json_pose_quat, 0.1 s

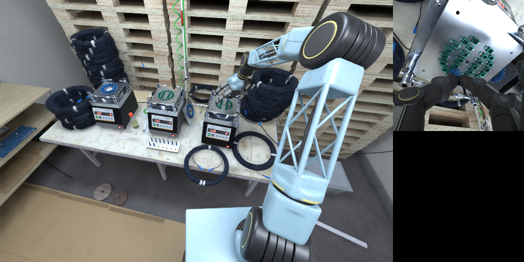R 857 -50 345, 24 19 -95, -25 96 13, 0, tips 0 -12 175, 30 97 176, 0 10 177, -30 95 176. Base. Head -2 50. Camera 18 200 989, 65 -2 -76, -4 -100 0
{"arm": {"position": [0.857, -0.050, 0.345], "rotation": [0.130, -0.117, 0.981, 0.081], "gripper": 0.000, "thumb": [0.000, -0.012, 0.175], "index": [0.030, 0.097, 0.176], "middle": [0.000, 0.010, 0.177], "ring": [-0.030, 0.095, 0.176]}, "base": [0.000, 0.000, 0.000], "head": [-0.036, 0.865]}

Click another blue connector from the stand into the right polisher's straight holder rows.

{"arm": {"position": [0.857, -0.050, 0.340], "rotation": [0.133, -0.122, 0.980, 0.088], "thumb": [0.000, -0.002, 0.170], "index": [0.030, 0.098, 0.176], "middle": [0.000, -0.006, 0.170]}}
